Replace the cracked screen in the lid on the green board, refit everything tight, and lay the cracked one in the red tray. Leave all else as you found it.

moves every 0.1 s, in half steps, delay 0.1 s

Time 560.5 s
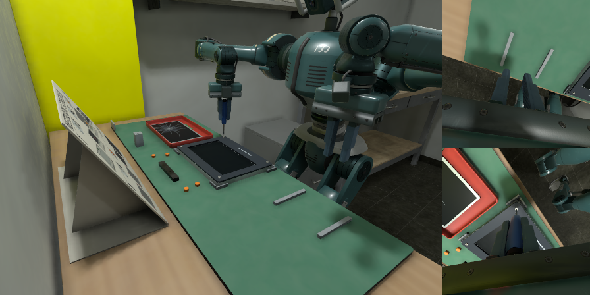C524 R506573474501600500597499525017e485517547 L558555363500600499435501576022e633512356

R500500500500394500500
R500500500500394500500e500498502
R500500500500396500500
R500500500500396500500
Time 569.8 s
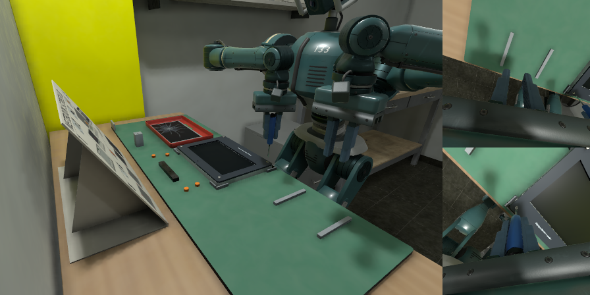C524 R540570423502600500401502485017e498520486 L559555363500600499435501576022e633512356

hold
R500500500500500500500
hold
R500502500
R500514502
R500526502500498500500
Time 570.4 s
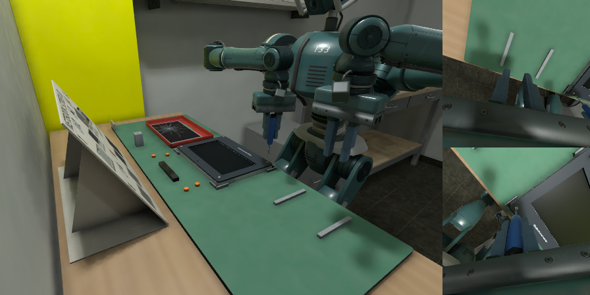C524 R540571423502600500401502484017e497520486 L559555363500600499435501576022e633512356

R498528500
R498524500
R500514500
hold
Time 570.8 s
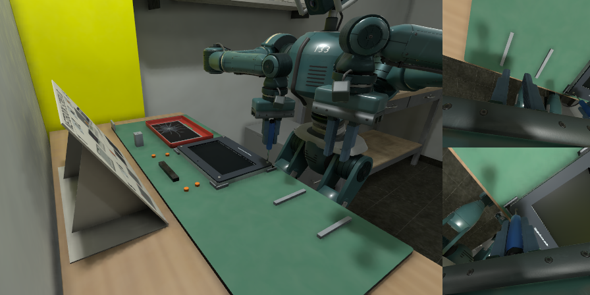C524 R540575423502600499402502483017e497522487 L559555364500600499435501576022e633512356

hold
R500514500500544500500
R500514500500588500500
R500514500500604500500
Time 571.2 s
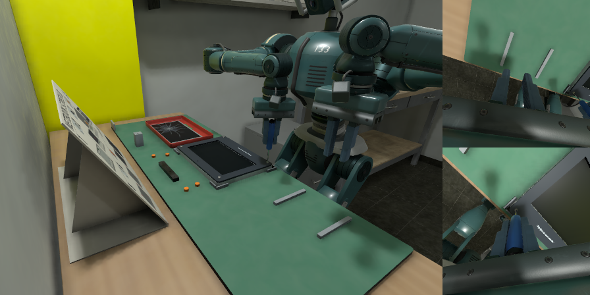C524 R540575423502600499400502505017e497522487 L559555364500600499435501576022e633512356

R500514500500606498500
R500514500500606498500
R500514500500606500500
R500514500502606500500
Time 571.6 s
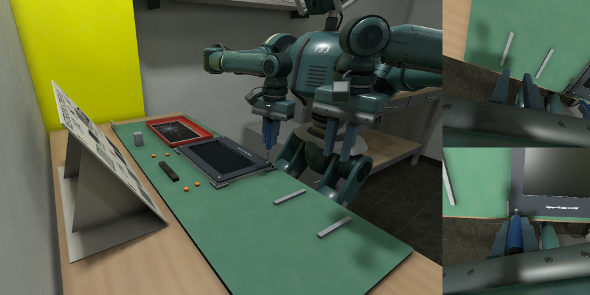C524 R540575423502600499432502574017e497522487 L559555364500600499435501576022e633512356

R500514500502608498500
R498514500500606498500
R500514500500606500500
R500514500500606500500
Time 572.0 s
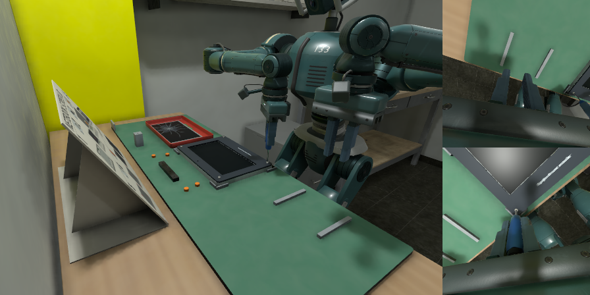C524 R540575423502600500505500600017e497522486 L559555364500600499435501576022e633512356

R500514500500606500500e502514498
R500514500500608500500
R500514500500606500500
R500514500500606498500
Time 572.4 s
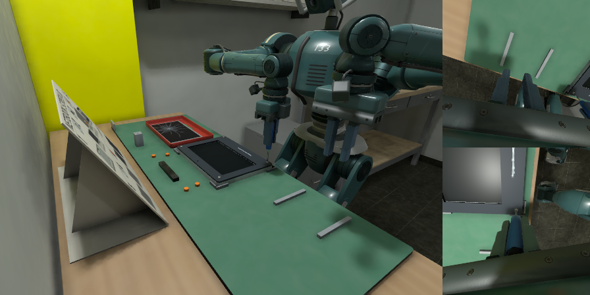C524 R540575423501600500581499559017e498523486 L559555364500600499435501576022e633511356

R500514500500606498500
R500514500500608500500
R500514500500606500500
R500514500500606500500
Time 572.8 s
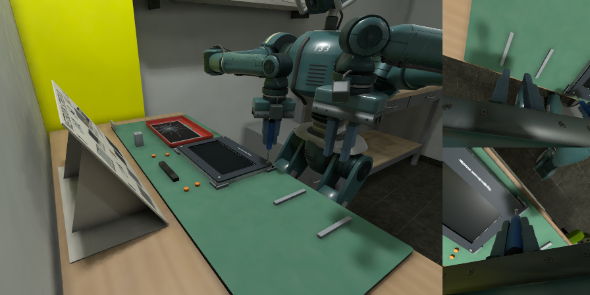C524 R540575423501600500600498494017e497523486 L559555364500600499435501576022e633511356

R500514500500608498500
R500514500500606498500
R500514500500606500500
R500514500500606500500
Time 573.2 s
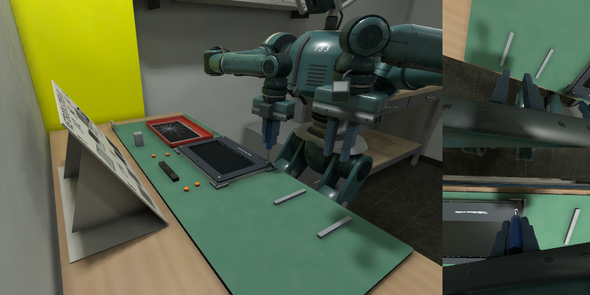C524 R540575423502600500558499419017e497524486 L559555364500600499435501576022e633511356

R500514500500606500500
R500514500500606498500
R500514500500608498500
R500514500500608500500
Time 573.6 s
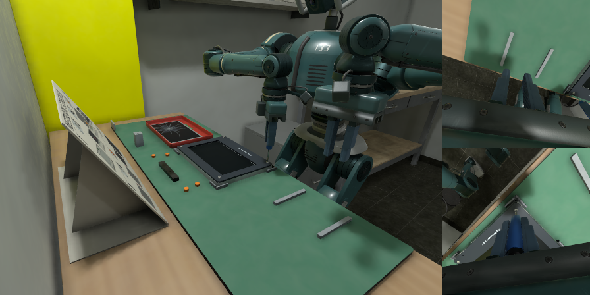C524 R540575423502600499493500400017e497524486 L559555364500600499435501576022e633511356

R500514500500600500500
R500514500500562500500
hold
R500514498502504498500
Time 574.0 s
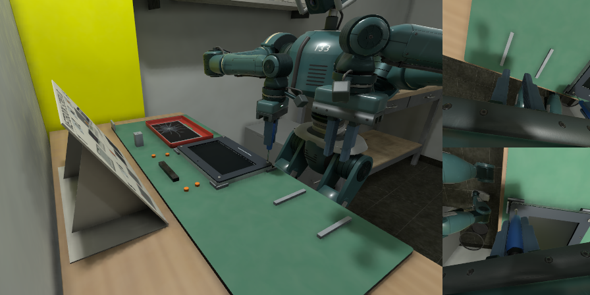C524 R540575423502600499441500420017e497525486 L559555364500600499435501576022e633511356

hold
hold
R500500500
R500490500500494500500
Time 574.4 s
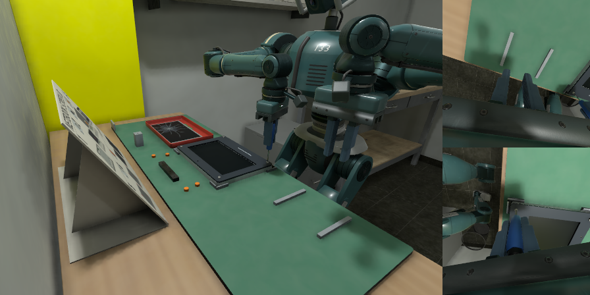C524 R540575423502600500440501420017e498525486 L559555364500600499435501576022e633511356

R500488500500458500500
R502492500498418500500
R500498500500398500500e500504500
R500500500500396500500
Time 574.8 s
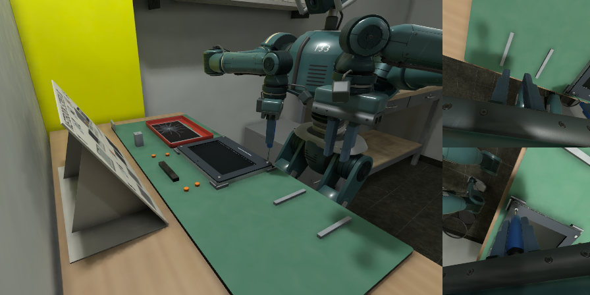C524 R540573423502600500477500403017e498524486 L559555363500600499435501576022e633511356

R500500500500396500500
R500500500498396500500
R500502500500396500500
R500500500500394500500
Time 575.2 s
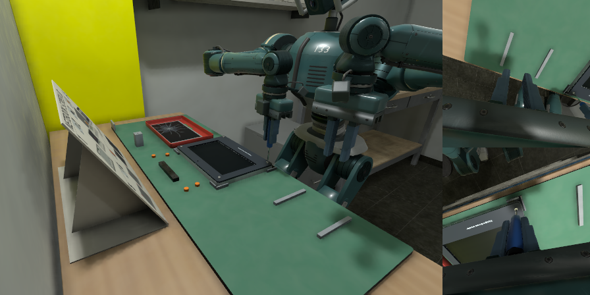C524 R540573423502600500561499421017e498524486 L558555364500600499435501576022e633512356

R500500500500396500500
R500500500500396500500
R500500500500396500500
R500500500498396500500
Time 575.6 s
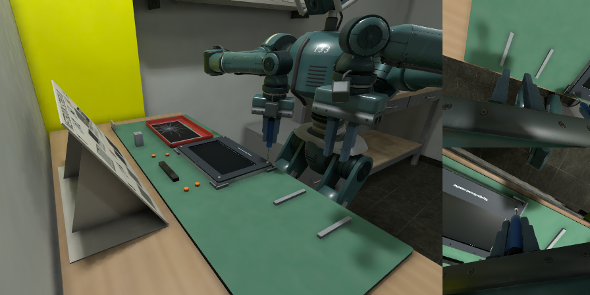C524 R540573423502600500597498477017e498523486 L558555363500600499435501576022e633512356

R500500500498394500500
R500500500500394500500
R500500500500396500500
R500500500500396500500
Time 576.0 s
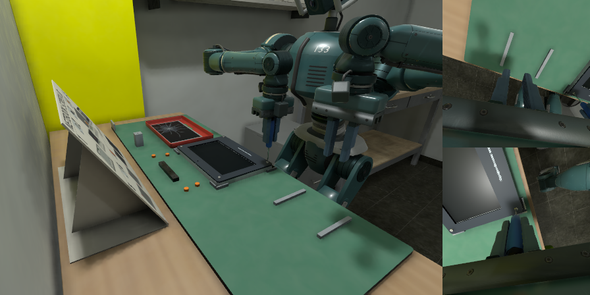C524 R540573423502600500585498553017e497523486 L558555363500600499435501576022e633512356

R500500500500396500500
R500500500500394500500
R500500500500396500500
R500500500500396500500
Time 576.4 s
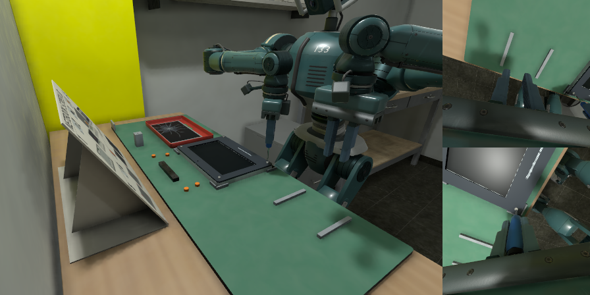C524 R540573423502600500522500598017e497523486 L559555363500600499435501576022e633512356

R500500500500396500500
R500500500500394500500
R500500500500396500500
R500502500500404500500
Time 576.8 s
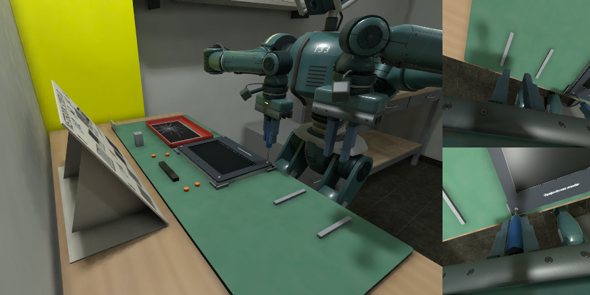C524 R540573423502600500446501584017e497522486 L559555363500600499435501576022e633512356

R500512500500440500500
R500520500500484500500
R500514500500540500500
R498514500500584500500
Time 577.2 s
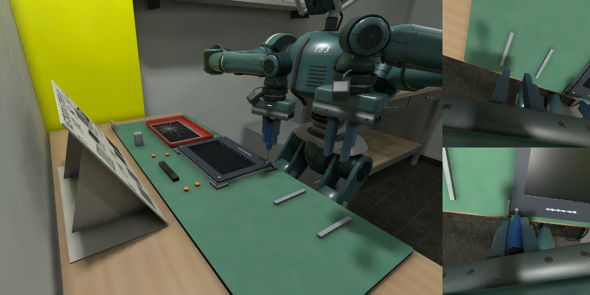C524 R540574423502600499423502564017e497523486 L559555364500600499435501576022e633512356

R498514500502602500500
R498514500502606500500e502516498
R500514500500606500500
R500514500500606500500
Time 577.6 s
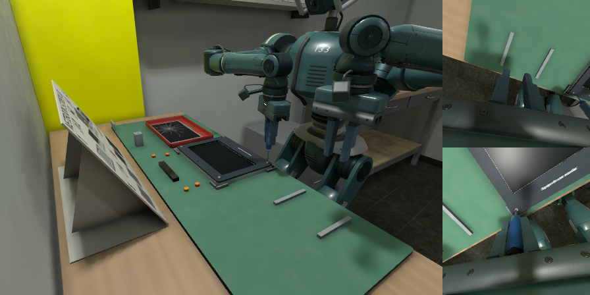C524 R540574423502600500496500600017e498524486 L559555364500600499435501576022e633512356

R500514500500608500500
R500514500502608500500
R500514500500608500500
R500514500500606500500
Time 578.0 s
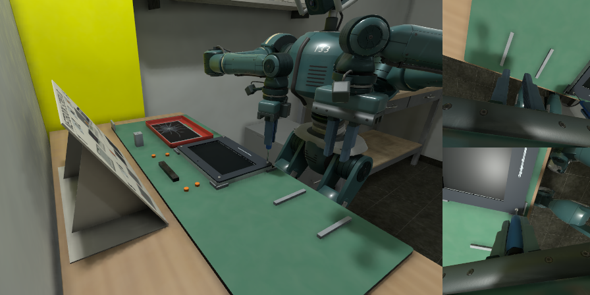C524 R540574423501600500561499579017e498524486 L559555364500600499435501576022e633512356

R500514500500606498500
R500514500500608498500
R500514500500608498500
R500514500500606500500
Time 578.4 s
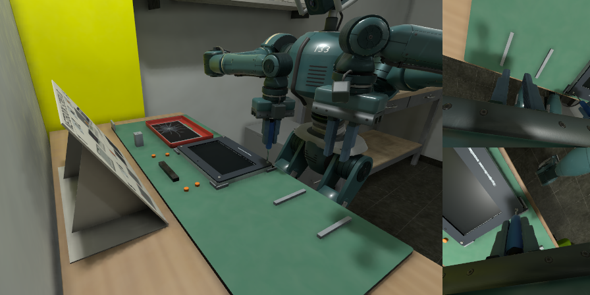C524 R540574423502600500599498513017e498524486 L559555364500600499435501576022e633512356

R500514500500606500500e500520502
R500514500500608500500e500520502
R500514500500608500500
R500514498500606500500
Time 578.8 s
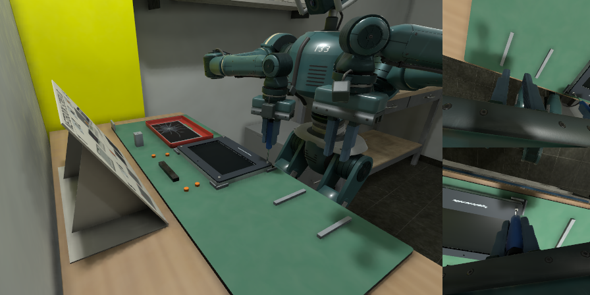C524 R540574423502600500579499439017e498526486 L559555364500600499435501576022e633512356

R500514498500608500500
R500514498498608500500
R500514498498606500500
R500514498498606500500
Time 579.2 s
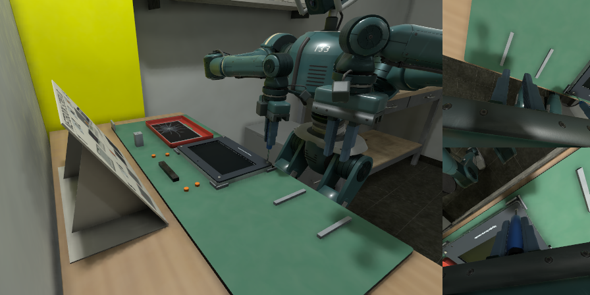C524 R540574423501600500513500401017e498527486 L559555364500600499435501576022e633512356

R500514498500608498500
R500514498500600498500
R500514498500562500500
R500514498498524500500
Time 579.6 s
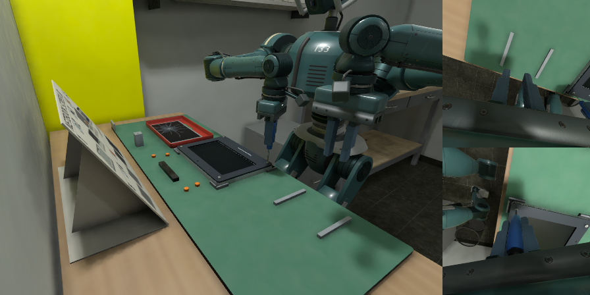C524 R540574423502600501444502417017e498528486 L559555364500600499435501576022e633512356

hold
hold
R500500498
R500490498500494500500
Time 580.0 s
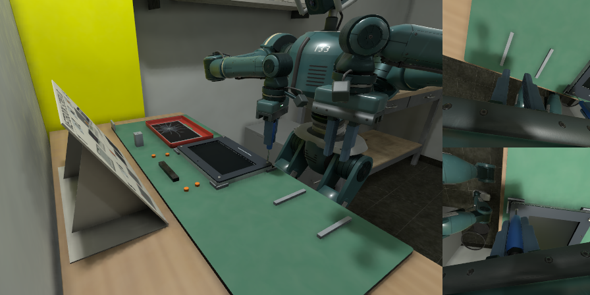C524 R540574423502600500440501420017e498528486 L559555364500600499435501576022e633512356

R500488500500458500500
R500494500500418500500
R500500500500400500500
R500500500500396500500
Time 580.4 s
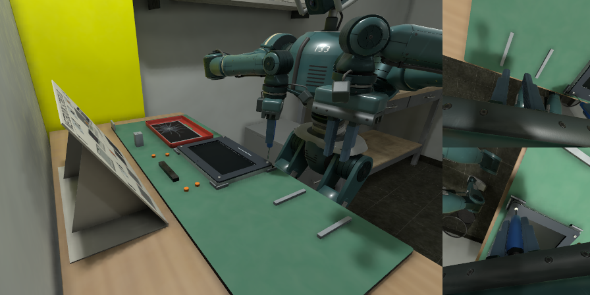C524 R540573423502600500487500401017e498527486 L559555363500600499435501576022e633512356

R500500500500396500500
R500500500500396500500
R500500500500396500500
R500500500500396500500
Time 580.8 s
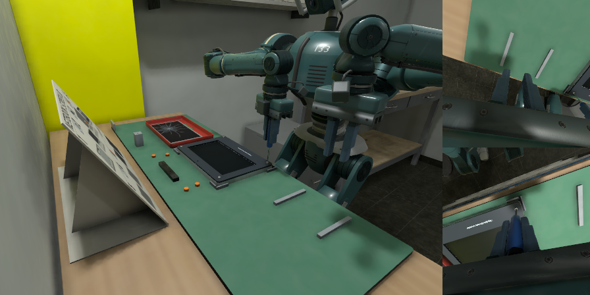C524 R540573423502600500553499415017e498526486 L558555363500600499435501576022e633512356

R498500500500394500500e500502500
R500500500500394500500
R500500500500396500500
R500500500500396500500
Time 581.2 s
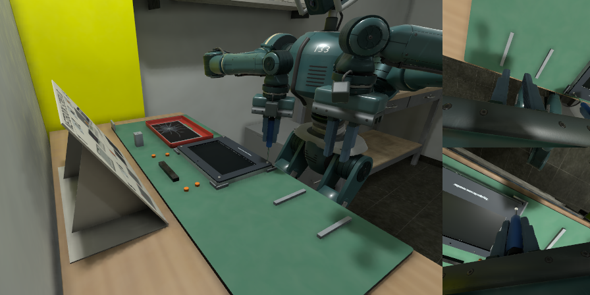C524 R540573423502600500599498487017e498525486 L559555363500600499435501576022e633512356

R500500500500396500500
R500500500500396500500
R500500500500394498500
R500500500500396498500
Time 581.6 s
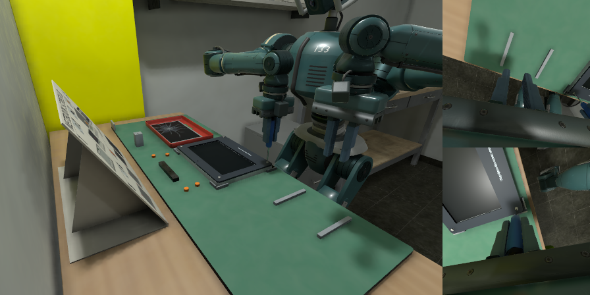C524 R540573423502600500585499553017e498524486 L558555363500600499435501576022e633512356

R500500500500396500500
R500500500500396502500
R500500500500394500500
R500500500500394500500
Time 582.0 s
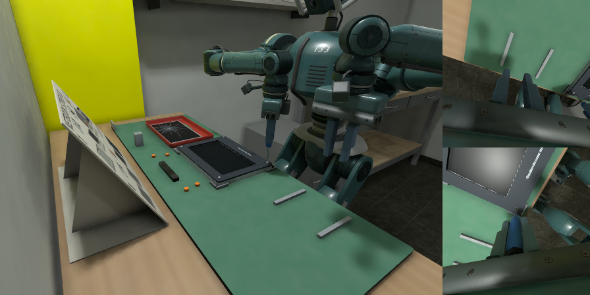C524 R540573423502600500522500597017e498524486 L559555363500600499435501576022e633512356

R500500500500396500500
R500500500500396500500
R500500500500394500500
R500502500500402500500
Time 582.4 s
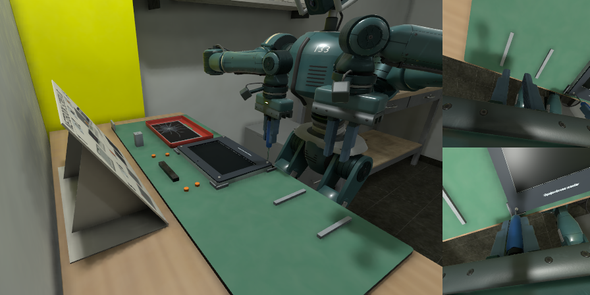C524 R540573423502600500446501584017e497523486 L559555363500600499435501576022e633512356

R500510500500440500500
R500518500500486500500
R500516500500540500500
R500510500500582500500e502514498
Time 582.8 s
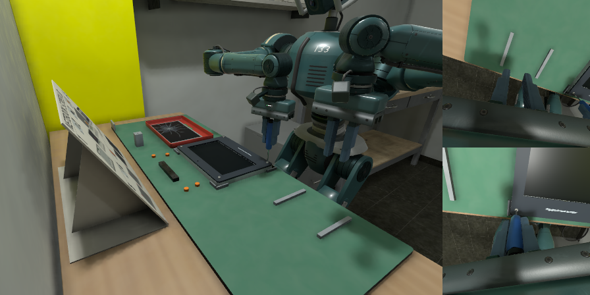C524 R540574423502600500428502569017e497524486 L559555364500600499435501576022e633512356

R500510500500602500500
R500510500500606500500
R500510500500608500500
R500510500500608500500
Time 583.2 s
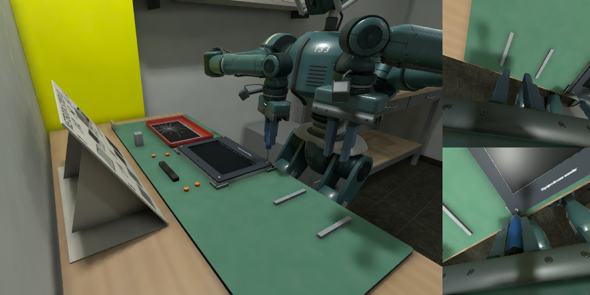C524 R540574423501600500496500600017e498525486 L559555364500600499435501576022e633512356

R500510500500608498500
R500510500500606498500
R500510500500606500500
R500510498500608500500
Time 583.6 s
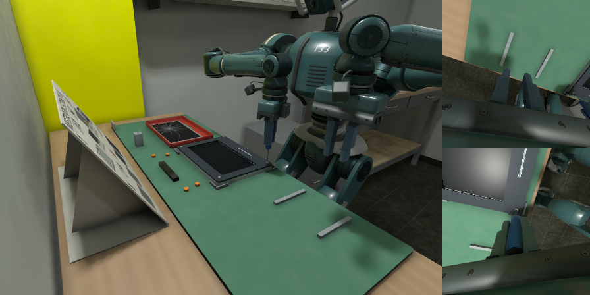C524 R540574423502600500568499574017e498525486 L559555364500600499435501576022e633512356

R500510498500608500500e500518502
R500510498500606500500
R500510500498606500500
R500510500498608500500
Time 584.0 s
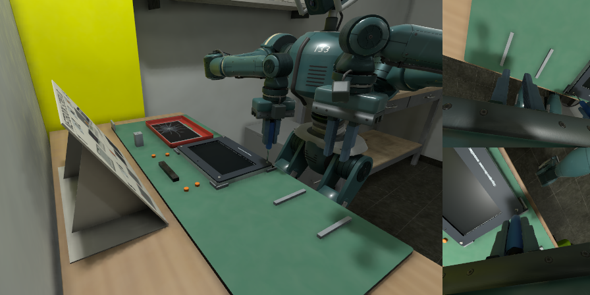C524 R540574423502600501599498514017e498527486 L559555364500600499435501576022e633512356

R500510498498608500500
R500510498500606500500
R500510498500608500500
R498510498498608500500
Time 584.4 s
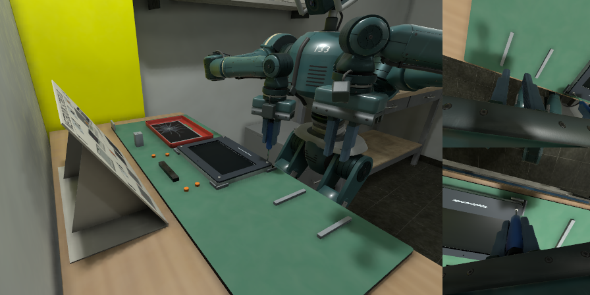C524 R540574423502600501579499439017e498528486 L559555364500600499435501576022e633512356

R498510498498606500500
R498510498498608500500e500522504
R498510498500608500500e502524502
R498510498500606500500e502514500
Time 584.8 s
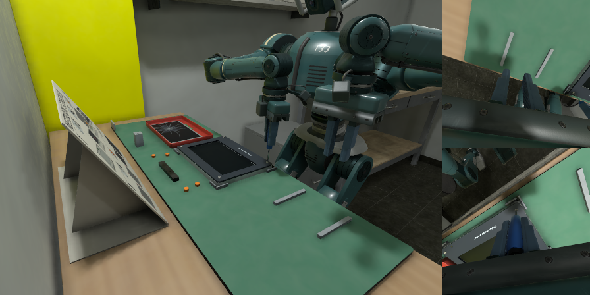C524 R540574423502600500512500401017e498530486 L559555364500600499435501576022e633512356

R498510498498606500500e500512502
R498510498498600502500
R498510498500564500500
hold
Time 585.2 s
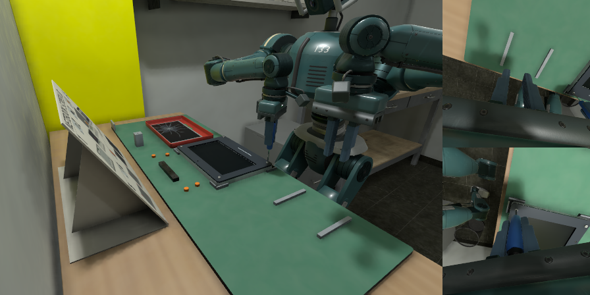C524 R540574423502600500442502419017e499532486 L559555364500600499435501576022e633512356

R498510500498506500500
hold
hold
R498500498
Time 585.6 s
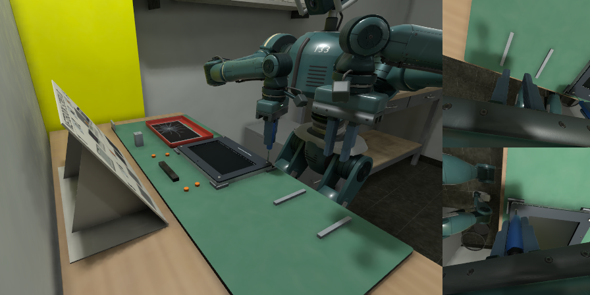C524 R540574423502600500440501420017e499532486 L559555364500600499435501576022e633512356

R500490498500494500500e498476498
R500488500500458500500e494464502
R500494502500418500500
R500500500500400500500
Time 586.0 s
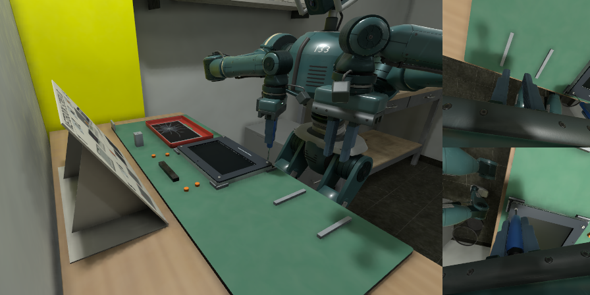C524 R540573423502600500459501409017e498528486 L559555363500600499435501576022e633512356

R500500498500396500500
R500498500500396500500
R500500500500394500500
R498500500500396500500
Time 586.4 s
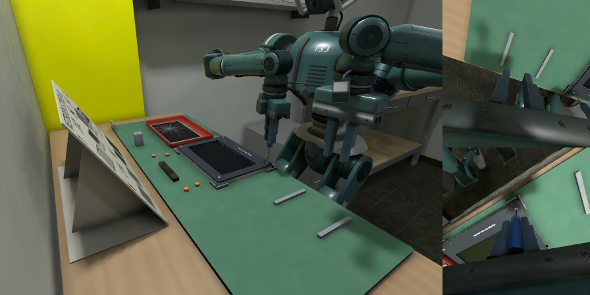C524 R540573423502600500535499406017e498526486 L559555363500600499435501576022e633512356

R500500500500396500500
R500500500498396500500
R500500500498396500500
R500500500500396500500
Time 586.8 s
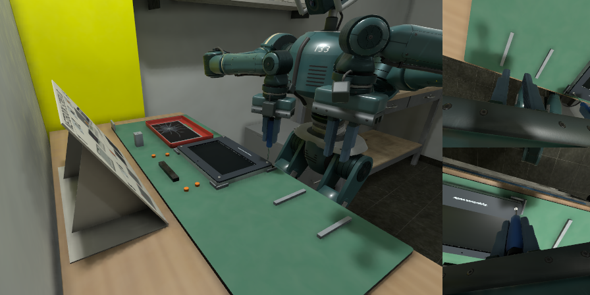C524 R540573423502600500595498468017e498525486 L559555363500600499435501576022e633512356

R500500500500394500500
R500500500500394500500
R500500500500396500500
R500500500500396500500
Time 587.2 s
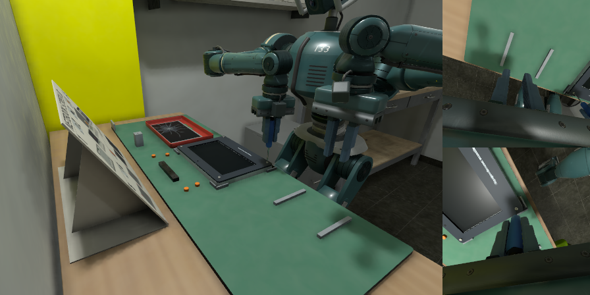C524 R540573423502600500593498536017e498524486 L559555363500600499435501576022e633512356

R500500500500394500500
R500500500500394500500
R500500500500396500500
R500500500500396500500
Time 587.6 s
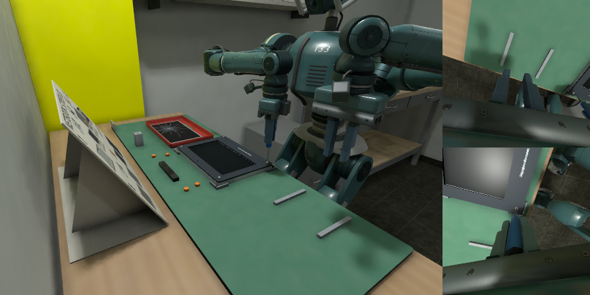C524 R540573423502600500540499592017e498523486 L559555363500600499435501576022e633512356

R500500500500396500500
R500500500500396500500
R500500500500396500500
R500500500500396500500
